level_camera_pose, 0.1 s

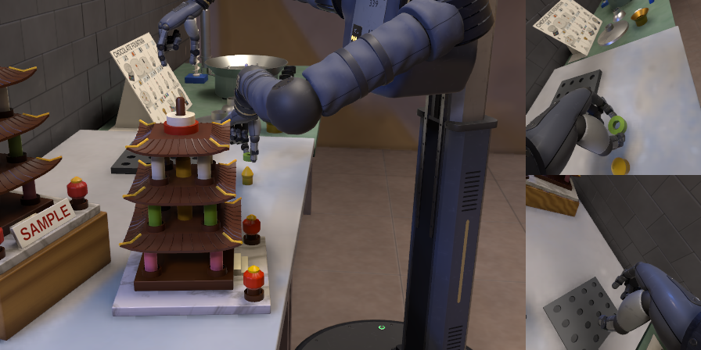R -197 281 1586, 0 100 0, -92 0 -39, 35, tips 16 12 125, 15 81 126, 6 43 74, -10 40 66, -21 39 59. L -30 489 1518, 9 99 4, 41 0 -91, 16, tips 15 -25 124, 15 -68 126, 7 -45 64, -10 -43 57, -22 -41 52. Base. Camera 540, 0 34 94, 100 0 0
R451570647500600500408500461035t500500500i500500500m500500500r500500500l500500500 L492622629509599504541500409016t500500500i500500500m500500500r500500500l500500500 B500500500

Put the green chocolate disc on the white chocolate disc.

L490613621509599504541500409001t501493498i501507499
